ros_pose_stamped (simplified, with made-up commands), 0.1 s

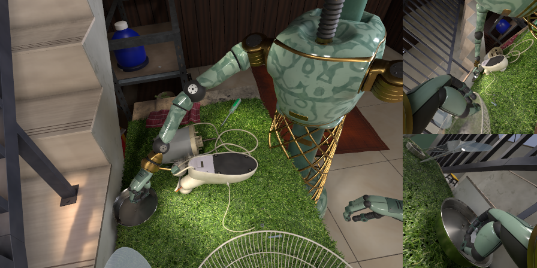R 568 -333 25, 32 -3 -95, 94 -9 32, 0, tips 15 31 91, 16 44 92, 5 37 55. L 332 226 160, 21 -40 -89, -31 84 -45, 9, tips 13 -29 105, 17 -50 105, 3 -50 105. Camera 730 144 740, -52 -48 -71, -60 79 -10
right_pose: {position: {x: 0.5676, y: -0.3325, z: 0.0252}, orientation: {x: 0.729, y: 0.665, z: 0.108, w: 0.120}}
right_gripper: {position: 0.0000}
right_thumb: {thumb_x: 0.0151, thumb_y: 0.0307, thumb_z: 0.0905}
right_index: {index_x: 0.0158, index_y: 0.0436, index_z: 0.0923}
right_middle: {middle_x: 0.0054, middle_y: 0.0371, middle_z: 0.0545}
left_pose: {position: {x: 0.3324, y: 0.2264, z: 0.1598}, orientation: {x: -0.178, y: 0.956, z: -0.224, w: 0.066}}
left_gripper: {position: 0.0090}
left_thumb: {thumb_x: 0.0133, thumb_y: -0.0287, thumb_z: 0.1045}
left_index: {index_x: 0.0173, index_y: -0.0504, index_z: 0.1051}
left_middle: {middle_x: 0.0032, middle_y: -0.0502, middle_z: 0.1051}

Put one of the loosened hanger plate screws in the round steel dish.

right_pose: {position: {x: 0.5682, y: -0.3323, z: 0.0232}, orientation: {x: 0.729, y: 0.665, z: 0.108, w: 0.121}}
right_gripper: {position: 0.0002}
right_thumb: {thumb_x: 0.0151, thumb_y: 0.0347, thumb_z: 0.0886}
right_index: {index_x: 0.0168, index_y: 0.0391, index_z: 0.0893}
right_middle: {middle_x: 0.0054, middle_y: 0.0371, middle_z: 0.0549}
left_pose: {position: {x: 0.3325, y: 0.2264, z: 0.1594}, orientation: {x: -0.178, y: 0.956, z: -0.223, w: 0.066}}
left_thumb: {thumb_x: 0.0132, thumb_y: -0.0287, thumb_z: 0.1045}
left_index: {index_x: 0.0172, index_y: -0.0509, index_z: 0.1053}
left_middle: {middle_x: 0.0033, middle_y: -0.0502, middle_z: 0.1051}
